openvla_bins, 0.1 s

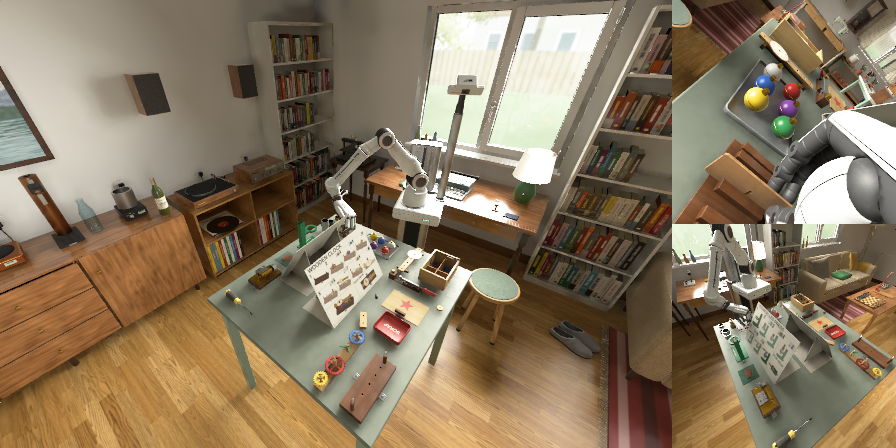R 63 39 1757, -9 91 40, 68 35 -64, 10, tips 21 51 176, 33 82 178, 9 82 178, -14 57 94, -30 55 84. Base. Camera 1064, -1 -83 -56

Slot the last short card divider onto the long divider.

128 128 128 128 128 128 3 128 128 128 128 127 128 128 127 128 128 128 128 128 128 128 128 128 128
